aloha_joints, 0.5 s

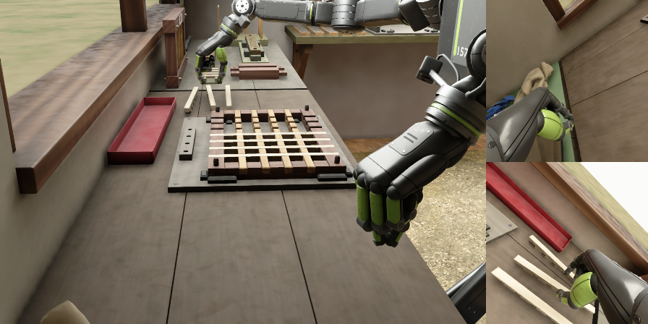R joints 51 73 -39 53 90 -60 -26, 492 -651 59, 0 1 -100, 100 -5 0, 19, tips 16 23 125, 15 71 125, 6 43 74, -10 41 66, -22 40 59. L joints 98 84 -102 121 64 -58 45, 444 356 85, -1 -1 -100, -100 -1 1, 0, tips 14 -38 123, 19 -49 125, 6 -44 68, -10 -41 60, -21 -40 55. Torso joints 371. Base. Camera 706 836 378, -19 -91 -36, -98 20 -1
[1.719, 1.459, -1.784, 2.105, 1.121, -1.015, 0.791, 0.00, 0.014, -0.038, 0.123, 0.019, -0.049, 0.125, 0.006, -0.044, 0.068, -0.010, -0.041, 0.060, -0.021, -0.040, 0.055, 0.883, 1.276, -0.683, 0.926, 1.564, -1.046, -0.456, 0.20, 0.016, 0.023, 0.125, 0.015, 0.071, 0.125, 0.006, 0.043, 0.074, -0.010, 0.041, 0.066, -0.022, 0.040, 0.059, 0.371, 0.000, 0.000, 0.000]

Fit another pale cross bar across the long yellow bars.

[1.719, 1.460, -1.784, 2.105, 1.122, -1.015, 0.791, 0.00, 0.015, -0.041, 0.122, 0.019, -0.052, 0.125, 0.006, -0.044, 0.068, -0.010, -0.041, 0.060, -0.021, -0.040, 0.055, 0.867, 1.241, -0.682, 0.857, 1.556, -1.005, -0.474, 0.20, 0.016, 0.023, 0.125, 0.016, 0.070, 0.125, 0.006, 0.043, 0.074, -0.010, 0.041, 0.065, -0.021, 0.040, 0.059, 0.371, 0.000, 0.000, 0.000]
